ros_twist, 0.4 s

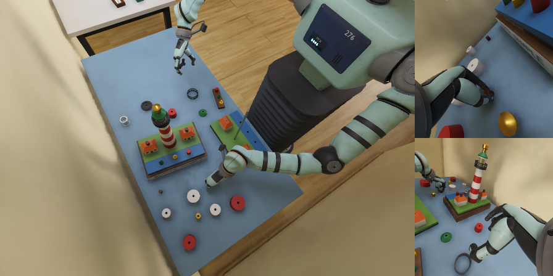R 459 -301 202, -13 42 -90, 96 30 0, 41, tips 12 3 98, 12 76 99, 5 36 62. L 593 134 16, 0 0 -100, -99 -16 0, 2, tips 13 -28 104, 14 -49 106, 5 -37 57. Base. Camera 712 222 819, -24 -31 -92, -85 52 5

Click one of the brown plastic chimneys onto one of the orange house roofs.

right_twist: {linear: {x: 0.000, y: 0.000, z: 0.000}, angular: {x: 0.00, y: 0.00, z: 0.00}}
right_gripper: {position: 0.041}
right_thumb: {thumb_x: 0.000, thumb_y: 0.000, thumb_z: 0.000}
right_index: {index_x: 0.000, index_y: 0.000, index_z: 0.000}
right_middle: {middle_x: 0.000, middle_y: 0.000, middle_z: 0.000}
left_twist: {linear: {x: 0.008, y: -0.011, z: 0.107}, angular: {x: 0.00, y: 0.00, z: 0.02}}
left_gripper: {position: 0.000}
left_thumb: {thumb_x: 0.000, thumb_y: 0.000, thumb_z: 0.000}
left_index: {index_x: 0.000, index_y: 0.000, index_z: 0.000}
left_middle: {middle_x: 0.000, middle_y: 0.000, middle_z: -0.004}
cmd_vel: {linear: {x: 0.000, y: 0.000}, angular: {z: 0.000}}
